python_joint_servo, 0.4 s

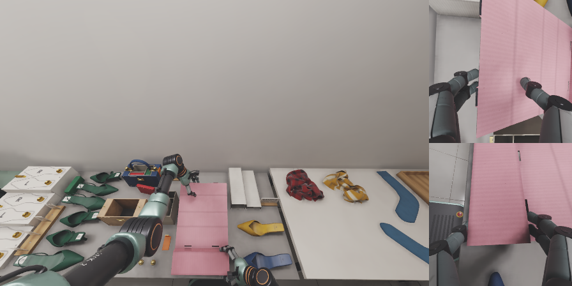R joints -32 -8 86 51 -45 -49, 245 -44 44, 35 61 -71, 90 -1 43, 86, tips 0 -54 146, 12 48 147, -12 50 147. L joints 29 -4 58 18 -89 2, 557 112 177, -5 -37 -93, -100 1 5, 65, tips 0 41 146, 12 -41 147, -12 -41 147. Torso joints 898. Base. Head 0 43. Camera 136 0 924, 73 0 -68, 0 -100 0
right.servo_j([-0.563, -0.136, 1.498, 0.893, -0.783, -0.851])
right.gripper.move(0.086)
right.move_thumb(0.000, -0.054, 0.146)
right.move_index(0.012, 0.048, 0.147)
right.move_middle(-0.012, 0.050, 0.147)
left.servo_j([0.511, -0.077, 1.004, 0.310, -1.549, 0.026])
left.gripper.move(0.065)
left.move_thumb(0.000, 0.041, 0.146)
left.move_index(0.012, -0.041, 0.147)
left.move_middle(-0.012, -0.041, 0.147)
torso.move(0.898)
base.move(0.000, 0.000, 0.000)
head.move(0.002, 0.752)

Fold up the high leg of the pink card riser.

right.servo_j([-0.508, -0.138, 1.498, 0.754, -0.887, -0.647])
right.gripper.move(0.071)
right.move_thumb(0.000, -0.042, 0.146)
right.move_index(0.012, 0.039, 0.146)
right.move_middle(-0.012, 0.039, 0.147)
left.servo_j([0.369, -0.078, 1.038, 0.315, -1.267, -0.089])
left.gripper.move(0.047)
left.move_thumb(0.000, 0.030, 0.145)
left.move_index(0.012, -0.031, 0.146)
left.move_middle(-0.012, -0.030, 0.147)
head.move(-0.001, 0.753)
